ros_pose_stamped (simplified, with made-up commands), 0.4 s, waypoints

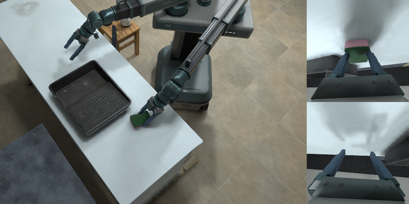R 423 -732 855, 41 -62 -67, 83 55 0, 80. L 757 -294 818, 28 -49 -82, 86 50 -1, 51. Camera 1248 -257 1921, -47 1 -88, -9 99 6
right_pose: {position: {x: 0.4234, y: -0.7324, z: 0.8549}, orientation: {x: 0.431, y: 0.804, z: -0.193, w: 0.360}}
right_gripper: {position: 0.0800}
left_pose: {position: {x: 0.7575, y: -0.2935, z: 0.8176}, orientation: {x: 0.476, y: 0.828, z: -0.151, w: 0.256}}
left_gripper: {position: 0.0510}

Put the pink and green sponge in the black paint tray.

right_pose: {position: {x: 0.4246, y: -0.7317, z: 0.8547}, orientation: {x: 0.432, y: 0.805, z: -0.190, w: 0.360}}
left_pose: {position: {x: 0.7600, y: -0.2957, z: 0.8175}, orientation: {x: 0.476, y: 0.827, z: -0.152, w: 0.260}}
left_gripper: {position: 0.0490}
